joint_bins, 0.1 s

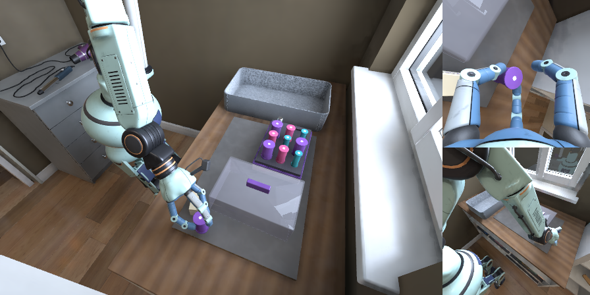R joints 41 32 117 137 26 -90, 471 -351 106, 66 -25 -71, 2 -94 35, 47, tips 0 -29 147, 33 19 147, -24 15 147. Torso joints 268. Base. Camera 613 -547 638, -26 62 -74, 93 37 -1

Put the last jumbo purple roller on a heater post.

125 118 130 117 120 143 58 128 128 128 128 128 128 128 128 128 128 128 128 128
